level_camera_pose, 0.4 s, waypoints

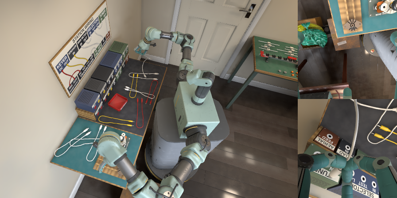R -27 1008 1137, -38 92 11, -21 3 -98, 0, tips 0 -10 132, 0 1 132, -9 5 132. L -112 880 226, 0 100 0, -6 0 100, 142, tips 0 82 147, 71 -41 147, -71 -41 147. Base. Camera 1190, 4 83 56, 100 -5 0
R493752534462592511479503402000t500500500i500500500m500500500 L472720307500600500494500600142t500500500i500500500m500500500 B500500500

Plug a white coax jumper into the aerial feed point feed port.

R490782541477597507479502402012t500516488i480488477m521488481
